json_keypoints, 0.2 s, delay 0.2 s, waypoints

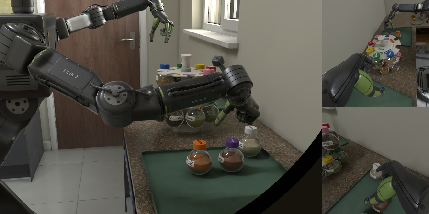R 636 -223 156, -20 53 -82, 94 34 -1, 60, tips 15 -4 125, 15 97 126, 6 44 74, -10 40 66, -21 39 59. L 513 379 340, -26 -22 -94, -64 77 0, 48, tips 15 -4 124, 15 -89 126, 7 -43 74, -10 -40 66, -22 -39 59. Base. Camera 264 -1141 489, 16 94 -29, 99 -17 0
{"right": {"points": [659.9, -286.5, 255.1, 598.3, -236.4, 156.8, 673.0, -209.2, 156.0], "thumb": [14.8, -4.0, 124.5], "index": [14.9, 97.2, 125.5], "middle": [6.1, 43.7, 74.2], "ring": [-10.1, 40.4, 65.8], "little": [-21.1, 39.4, 59.5]}, "left": {"points": [543.9, 404.6, 452.7, 491.1, 404.7, 339.7, 534.1, 352.6, 339.8], "thumb": [15.5, -3.7, 124.1], "index": [14.9, -89.1, 125.6], "middle": [6.6, -43.3, 74.2], "ring": [-9.9, -40.4, 65.8], "little": [-21.6, -39.3, 59.3]}, "base": [0.0, 0.0, 0.000]}

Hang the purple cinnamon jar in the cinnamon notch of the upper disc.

{"right": {"points": [653.2, -317.9, 238.6, 594.0, -266.0, 139.6, 669.6, -241.0, 139.6], "thumb": [14.8, -4.1, 124.5], "index": [14.9, 98.1, 125.4], "middle": [5.9, 43.5, 73.4], "little": [-20.8, 39.5, 59.6]}, "left": {"points": [544.1, 404.4, 452.7, 491.3, 404.6, 339.8, 534.2, 352.5, 339.8], "thumb": [15.5, -3.0, 123.9], "index": [14.9, -89.6, 125.5], "middle": [6.7, -43.3, 73.6], "ring": [-9.9, -40.4, 65.5], "little": [-21.0, -39.4, 58.8]}, "base": [0.2, -0.5, 0.000]}
